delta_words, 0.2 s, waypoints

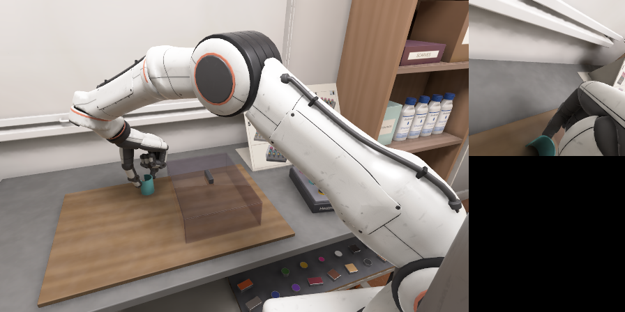R -266 475 729, 0 100 -1, 52 1 85, 20, tips 22 38 176, 21 95 178, 9 63 91, -14 58 81, -31 58 74. Base. Camera 540, 1 47 88, 100 -2 0

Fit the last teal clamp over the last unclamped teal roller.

R up 16 away 1 cw 1 close 15t501512497i502489497m500502499r499503498l500501498 B500500500
